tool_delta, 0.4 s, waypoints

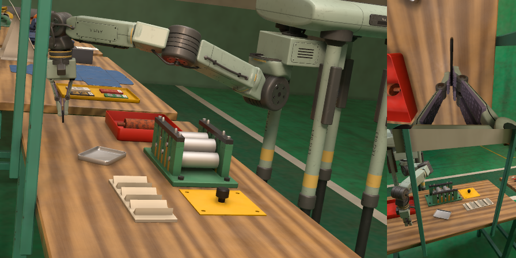R -333 402 1850, 12 99 0, -97 12 -20, 3. Base. Camera 474, 3 22 98, 99 -13 0

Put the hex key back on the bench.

R487525511502497453497 B500500500
